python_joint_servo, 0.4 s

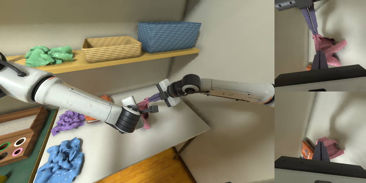R joints 84 64 -93 118 -113 46 123, 529 -182 972, 52 38 -76, -69 -34 -64, 3. L joints 106 2 -118 112 -136 66 48, 484 -83 968, 69 -23 -69, -73 -24 -64, 2. Torso joints 397. Base. Head -12 40. Camera 153 -18 1376, 75 -16 -64, -21 -98 0
right.servo_j([1.461, 1.111, -1.618, 2.053, -1.971, 0.808, 2.152])
right.gripper.move(0.003)
left.servo_j([1.856, 0.029, -2.061, 1.950, -2.370, 1.151, 0.844])
left.gripper.move(0.002)
torso.move(0.397)
base.move(0.000, 0.000, 0.000)
head.move(-0.208, 0.700)

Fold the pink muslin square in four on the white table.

right.servo_j([1.461, 1.111, -1.618, 2.054, -1.973, 0.809, 2.154])
right.gripper.move(0.005)
left.servo_j([1.857, 0.029, -2.061, 1.951, -2.369, 1.152, 0.844])
left.gripper.move(0.001)
